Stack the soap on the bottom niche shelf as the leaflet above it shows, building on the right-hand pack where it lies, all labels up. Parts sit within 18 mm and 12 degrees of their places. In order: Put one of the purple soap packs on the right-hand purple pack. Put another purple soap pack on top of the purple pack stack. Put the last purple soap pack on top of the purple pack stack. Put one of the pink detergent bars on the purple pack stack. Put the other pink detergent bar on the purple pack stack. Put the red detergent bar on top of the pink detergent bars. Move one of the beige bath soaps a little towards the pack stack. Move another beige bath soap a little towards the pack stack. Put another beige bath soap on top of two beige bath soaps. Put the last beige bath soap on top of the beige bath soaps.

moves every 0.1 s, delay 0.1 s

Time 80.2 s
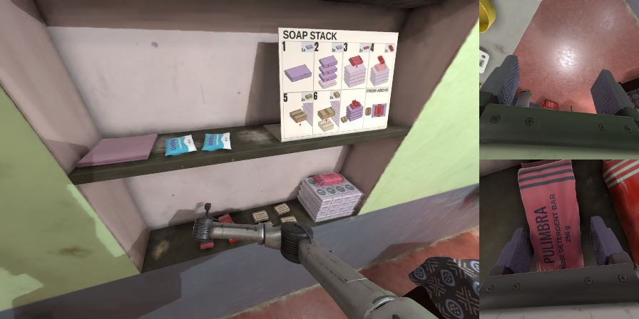C533 R461675360491587549598500519073e545627322 L373579221500600500574500567094e398530144 E458533

hold
R500500500
R500500500500500500469
hold
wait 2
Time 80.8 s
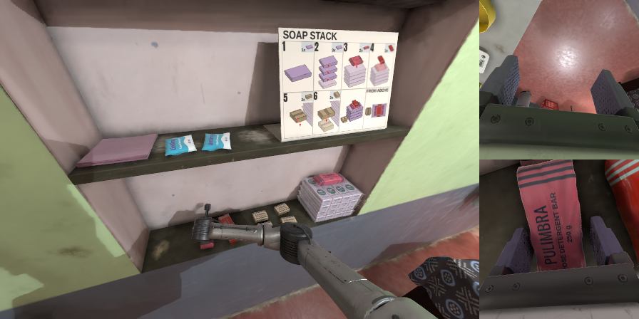C533 R461676360491587549598500519071e545627321 L373579221500600500574500567094e398530144 E458533

hold
hold
hold
hold
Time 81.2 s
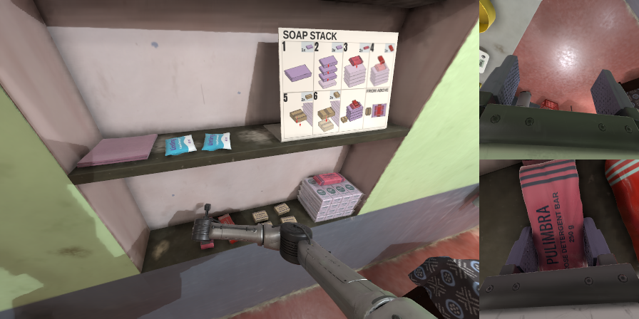C533 R461676360491587549598500519056e545627321 L373579221500600500574500567094e398530144 E458533

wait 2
R500487500
R501473500
R508465501500502500500e510485510
R519468502500504500500
R538473503500508500500
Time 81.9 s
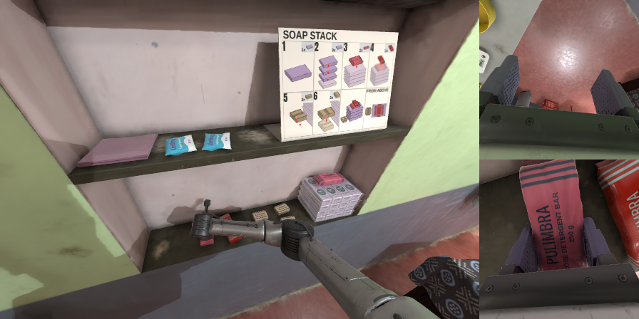C533 R463666360492587549599500517056e549623325 L373579221500600500574500567094e398530144 E458533

R554477504500511500500
R565478505501514500500
R568477505500515500500e555486506
R569477505500515499500
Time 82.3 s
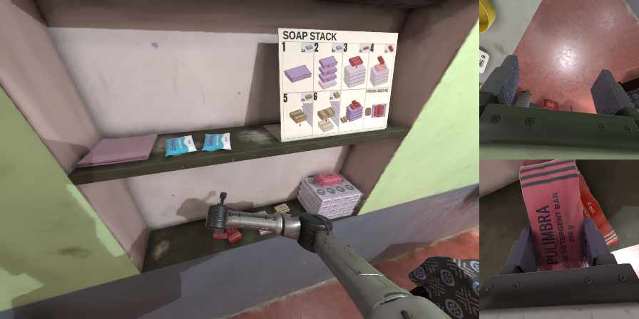C533 R485656361499587550600500501056e569620328 L373580221500600500574500567094e398531144 E458533

R569476505500514499500
R569476505500515500500
R569476505500515500500
R569476505500515500500
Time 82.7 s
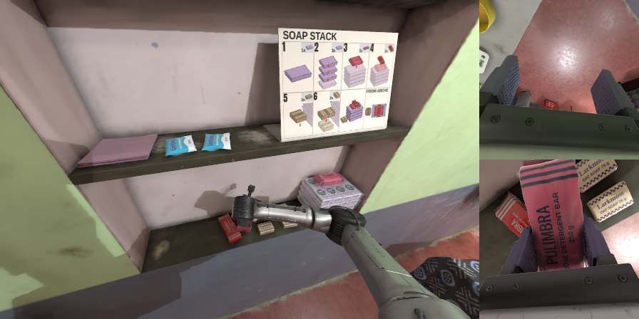C533 R513646363509587549598500481056e592611327 L373579221500600500574500567094e398531144 E458533

R569476504500515499500e554464489
R570476504500515499500
R570476506500515500500
R569479509500517500500
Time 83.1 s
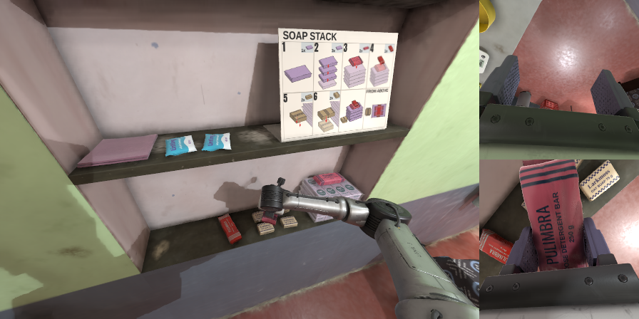C533 R541637365519587546592500461056e614596321 L373580221500600500574500567094e398531144 E458533

R568482513500519500500
R567486519500521500500
R567490524500524500500
R567492527500525499500
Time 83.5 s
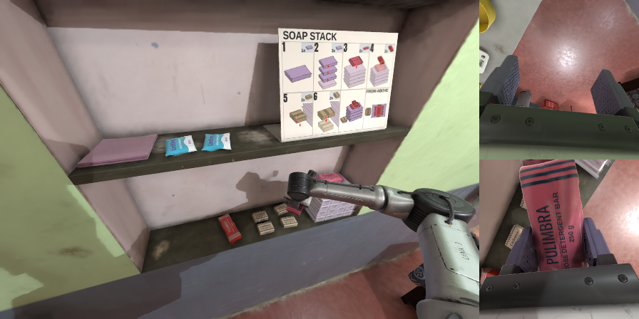C533 R569631371531587539578500437056e627579313 L373580221500600500574500567094e398531144 E458533

R566492527500525499500
R566492526500525500500
R566493526501525500500
R564493525501524499500
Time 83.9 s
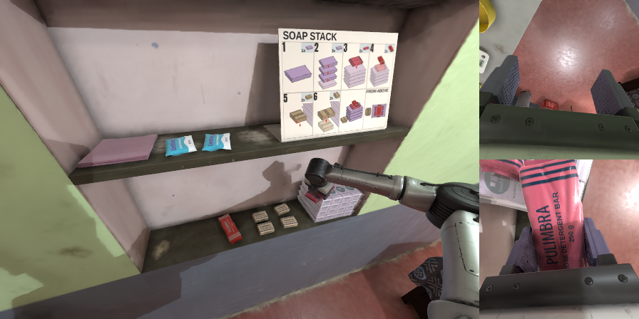C533 R596628381542587525551500414056e630573309 L373580221500600500574500567094e398531144 E458533

R559493524500522499500
R544494518500517499500
R529496512500511499500
R513499506500505499500
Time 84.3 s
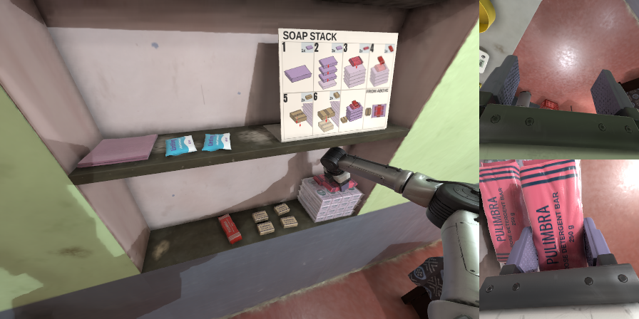C533 R618625390548587512525500403056e629575311 L373580221500600500574500567094e398531144 E458533

R504500502500502500500
hold
hold
R500508500
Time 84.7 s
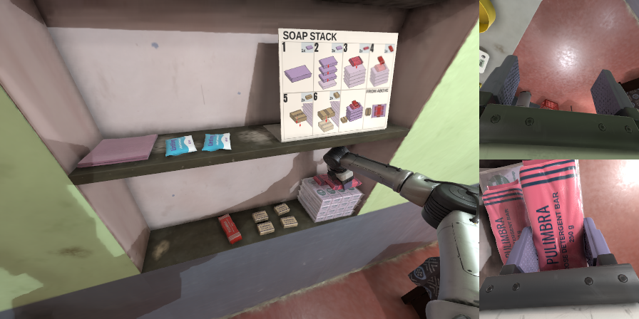C533 R620626391549587511522500402056e628576311 L373580221500600500574500567094e398531144 E458533

R500517500
R499522500
R499520500
R500515500
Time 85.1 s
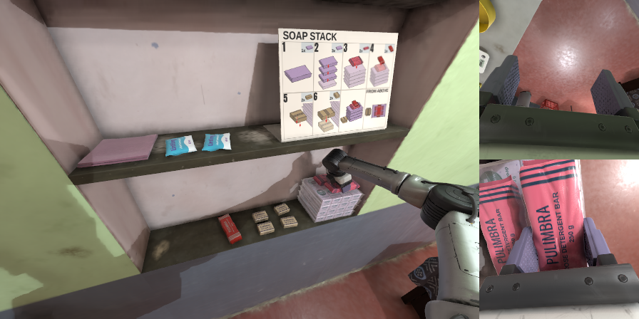C533 R620632391549587510522500402056e628578312 L373580221500600500574500567094e398531144 E458533

R501509500500500500510
R500503501500500500508
hold
hold
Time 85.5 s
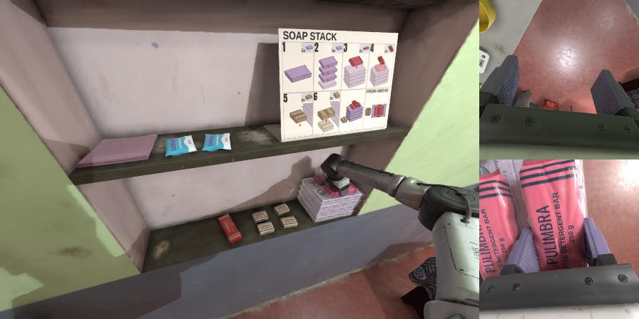C533 R620636391549587510522500402056e627579312 L373580221500600500574500567094e398531144 E458533

R500499500
hold
hold
hold
R497488499
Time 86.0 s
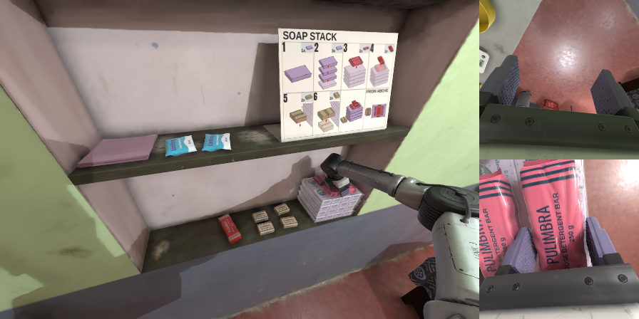C533 R620636391549587510522500402064e627579312 L373580221500600500574500567094e398531144 E458533

R494475499
R491469498500498500500
R486475496500496500500
R472490491499489500500
